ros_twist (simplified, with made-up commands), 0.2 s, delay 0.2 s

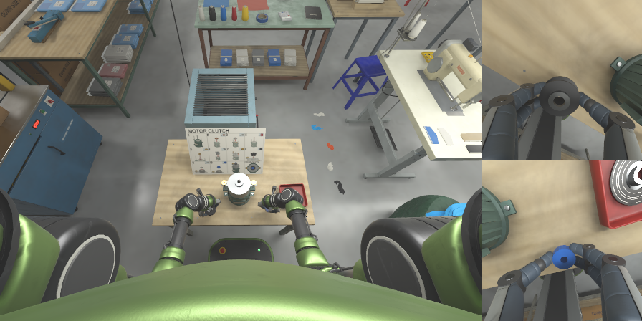R 334 -143 805, 0 0 -100, -18 -98 0, 23, tips 0 -19 145, 12 20 146, -12 23 147. L 328 158 814, 0 0 -100, 51 -86 0, 41, tips 0 28 145, 12 -30 146, -12 -30 146. Base. Head 0 63. Camera 95 0 1824, 45 0 -89, 0 -100 0

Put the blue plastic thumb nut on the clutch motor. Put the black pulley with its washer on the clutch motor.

right_twist: {linear: {x: 0.050, y: -0.043, z: 0.207}, angular: {x: 0.01, y: 0.01, z: 0.46}}
right_gripper: {position: 0.008}
right_thumb: {thumb_x: 0.000, thumb_y: 0.008, thumb_z: -0.005}
right_index: {index_x: 0.000, index_y: -0.007, index_z: -0.005}
right_middle: {middle_x: 0.000, middle_y: -0.005, middle_z: -0.005}
left_twist: {linear: {x: 0.006, y: -0.010, z: 0.225}, angular: {x: 0.00, y: -0.02, z: 0.00}}
left_gripper: {position: 0.027}
left_thumb: {thumb_x: 0.000, thumb_y: 0.000, thumb_z: 0.000}
left_index: {index_x: 0.000, index_y: 0.000, index_z: 0.000}
left_middle: {middle_x: 0.000, middle_y: 0.000, middle_z: 0.000}
cmd_vel: {linear: {x: 0.000, y: 0.000}, angular: {z: 0.00}}
head: {pan: 0.00, tilt: 0.00}
